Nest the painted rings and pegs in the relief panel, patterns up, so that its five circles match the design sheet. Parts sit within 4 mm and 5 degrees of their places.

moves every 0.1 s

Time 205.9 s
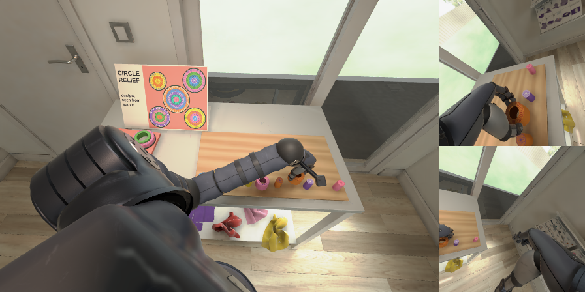C552 R603569286500600500576500565096t515488623i521606624m504606625r487607622l472604602e623551206 L572655337500600500416500446042t515483624i524426625m506426625r491460558l479460553e477632306 E549552

hold
Lr499499499l500499499
L499499501
L489498508500498500500
L477498516500495500500r500499499e481499506
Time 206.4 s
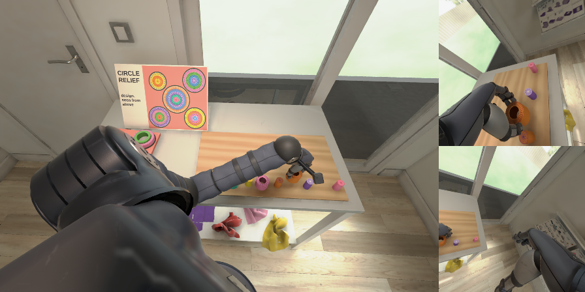C552 R603569286500600500576500565096t515488623i521606624m504606625r487607622l472604602e623551206 L569654339500600500417500444042t515483624i524426625m506426625r490459557l478458552e476631307 E549552

L465499524500492500500
L457499530500490500500
L453500531500489500500
L453500530500489500500
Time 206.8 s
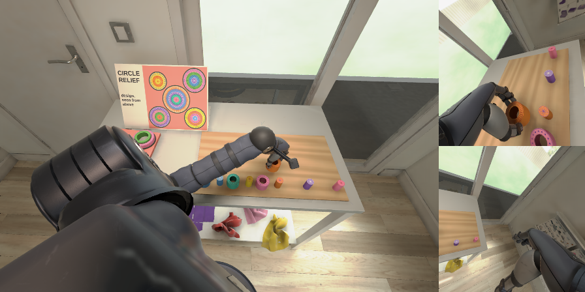C552 R603569286500600500576500565096t515488623i521606624m504606625r487607622l472604602e624551205 L551654351500600500426500433042t515483624i524426625m506426625r490458556l478458551e463631308 E549552

L453500529500489500500
L453500528500488500500
L452501527500488501500
L451501527500488501500
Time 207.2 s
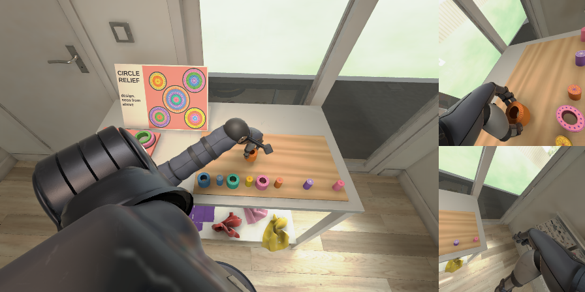C552 R603569286500600500576500565096t515488623i521606624m504606625r487607622l472604602e623551205 L530655364500600500439500421042t515483624i524426625m506426625r490458556l478458551e449629308 E549552

L450500526500488500500
L450500524500488500500
L450501523500487501500
L450501522500487501500
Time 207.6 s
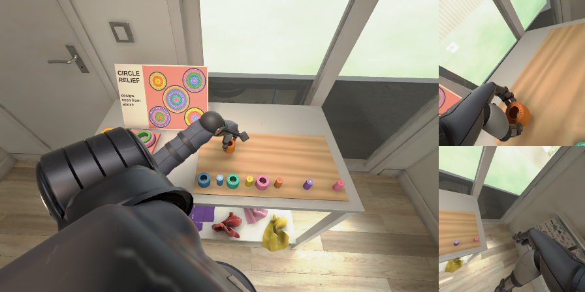C552 R603569286500600500576500565096t515488623i521606624m504606625r487607622l472604602e624551205 L509655374501600499455500411042t515483624i524426625m506426625r490458556l478458551e437626305 E549552

L449500522500488500500
L448500521500488500500
L448501519500488500500
L448501518500488501500
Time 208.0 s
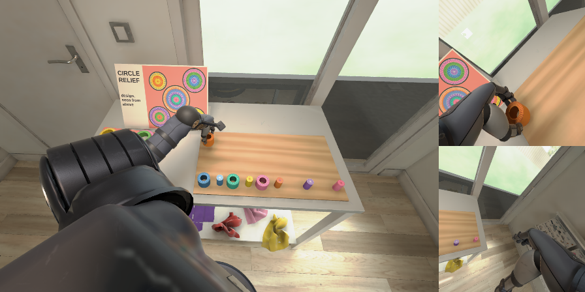C552 R603569286500600500576500565096t515488623i521606624m504606625r487607622l472604602e624551205 L487655383501600499471500404042t515483624i524426625m506426625r490458556l478458551e428623301 E549552

L447500517500488501500
L447500516500488500500
L446501515500489500500
L446500514500489501500
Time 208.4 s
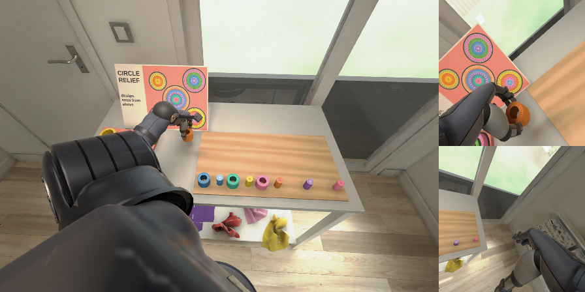C552 R603569286500600500576500565096t515488623i521606624m504606625r487607622l472604602e623551205 L464655390501600499488499401042t515483624i524426625m506426625r490458556l478458551e421620297 E549552

L446500513500489501500
L446500512500490500500
L446501510500490500500
L446500509501490500500
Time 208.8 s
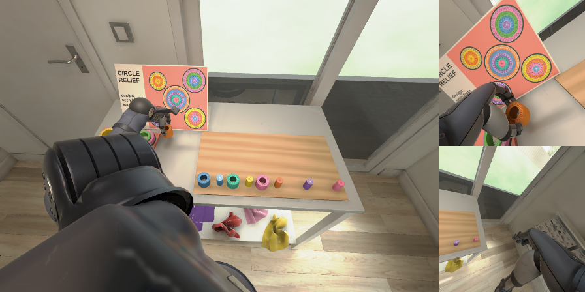C552 R603569286500600500576500565096t515488623i521606624m504606625r487607622l472604602e623551205 L440655395502600499503499400042t515483624i524426625m506426625r490458556l478458551e417617295 E549552

L445500508500491501500
L445500508500491501500
L445501506500491501500
L445501505500492500500
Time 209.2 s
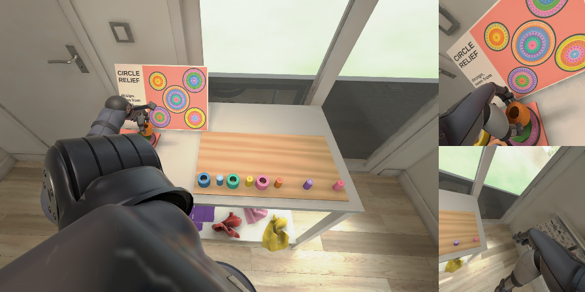C552 R603569286500600500576500565096t515488623i521606624m504606625r487607622l472604602e624551205 L417656398501600499516499401042t515483624i524426625m506426625r490458556l478458551e413613294 E549552

L445500504500492500500e489488502
L445500503501492500500
L444500502501493501500
L445500501500493501500
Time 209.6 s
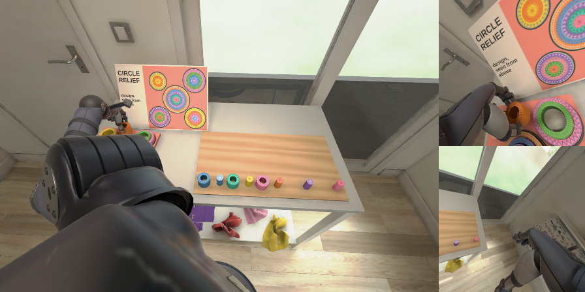C552 R603569286500600500576500565096t515488623i521606624m504606625r487607622l472604602e624551205 L393656399502600500527499404042t515483624i524426625m506426625r490458556l478458551e409609296 E549552

L448499501500494500500
L453501499500495500500
L462502499500496501500
L473502499500496501500t502478496i498512498m501510498r500499499
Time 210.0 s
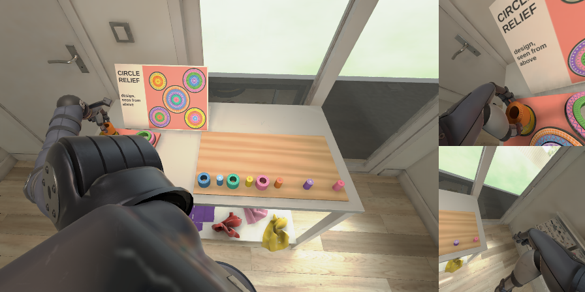C552 R603569286500600500576500565096t515488623i521606624m504606625r487607622l472604602e624551205 L374656399502600499533499406042t515483624i524426625m506426625r490458556l478458551e406604300 E549552

L486501499
hold
hold
L500500500
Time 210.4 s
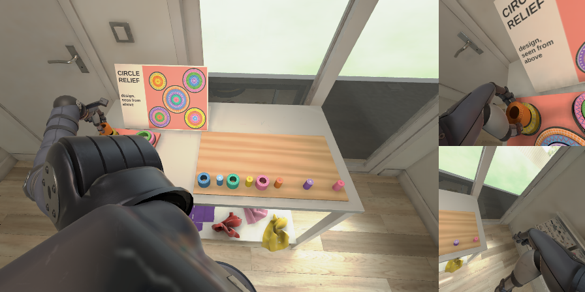C552 R603569286500600500576500565096t515488623i521606624m504606625r487607622l472604602e623551205 L372657399502600499535499406042t515483625i524426626m507426626r490457556l478458551e406603301 E549552

hold
hold
L500502500501500501500
L500505500501500502500
L500506499501499502500
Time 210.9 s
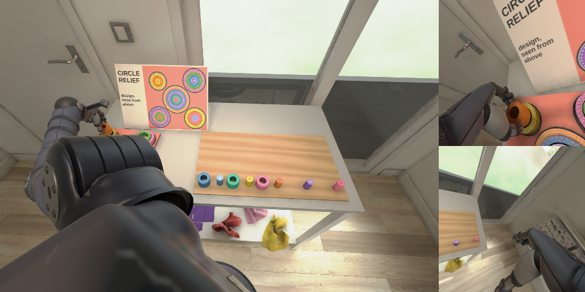C552 R603569286500600500576500565096t515488623i521606624m504606625r487607622l472604602e624551205 L372657399501600500535500406042t515483625i524426626m507426626r490457556l478458551e406604301 E549552

L500505499500496501500
L500503500500490500500
L500502500500484500500
L500502499500481500500
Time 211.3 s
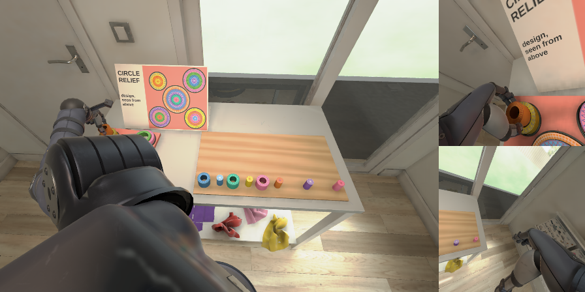C552 R603569286500600500576500565096t515488623i521606624m504606625r487607622l472604602e624551205 L372659399500600501547501412042t515483625i524426626m507426626r490457556l478458551e408606301 E549552

L500502499500481500500
L500502500500481500500
L500504500500482500500t503478496m499510497
L500511500500489500500
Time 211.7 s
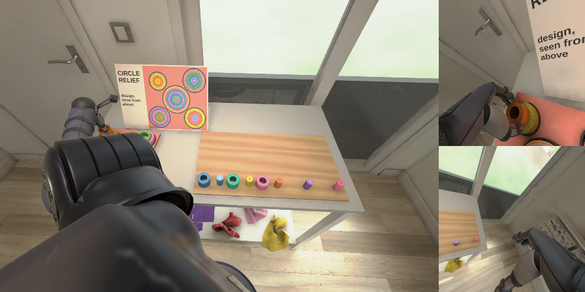C552 R603569286500600500576500565096t515488623i521606624m504606625r487607622l472604602e624551206 L372661399500600501570501429042t515483625i524426626m507426626r490457556l478458551e412609303 E549552

L500516500t502483497i498509498m500507498
L500512500t500494499i500503499m501502499
L500505500t499501500i500499500m501499500
L500501500t499502500i500498500m500498500
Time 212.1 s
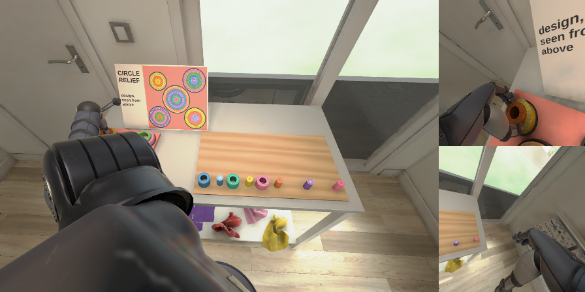C552 R603569286500600500576500565096t515488623i521606624m504606625r487607622l472604602e624551205 L372666399500600501572500431045t516485625i524425625m507425626r490457556l478458551e414610304 E549552

L500501500t499503500i500497500m500497500
Lt500504500i500496500m500496500
Lt500509500i500491500m500488500r500502504l500501501
Li500493500r500501504l501502505
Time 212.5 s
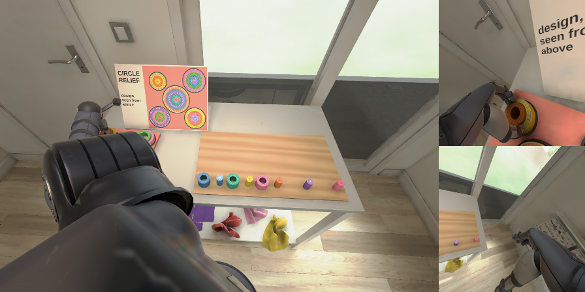C552 R603569286500600500576500565096t515488623i521606624m504606625r487607622l472604602e623551206 L372666399500600501572501431055t515490625i524419626m507420626r490458556l478459552e413610305 E549552

Lt500503500m500491500r500502507l500501504
L501498499t500499500m500498500l500501503
L503489498m500502500r500500504l500500502
L509481497500501500500r500500502
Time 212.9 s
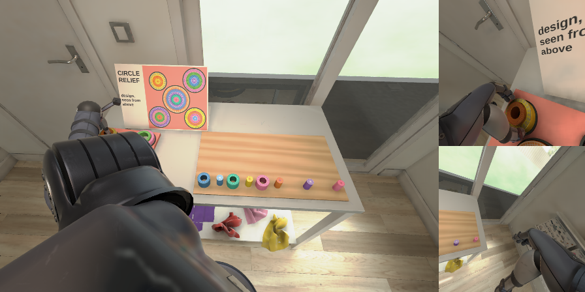C552 R603569286500600500576500565096t515488623i521606624m504606625r487607622l472604602e624551205 L372664398500600501572501431064t515493625i524415625m507412626r490460563l478460556e413610304 E549552

L527484492500504500500r500500502l500500502
L544493486500506500500r500500502
L552498483499508500500l500500502e504514472
L554500482499509500500r500500501e505512474
